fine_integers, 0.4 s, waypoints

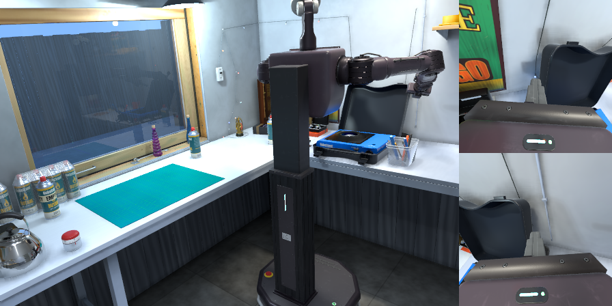R 797 -246 291, 78 39 -49, 35 -92 -18, 0. L 807 205 289, 75 -44 -49, -40 -90 18, 0. Base. Camera -1325 -769 678, 70 65 -31, 66 -75 -9
79745,-24618,29124,-24328,-3232,-13641,0,80712,20514,28888,24112,-3875,13270,0,0,0,0

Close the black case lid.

84774,-22563,28335,-23718,-2818,-14293,12,85736,18181,28268,23422,-3462,13988,0,4,-17,-4
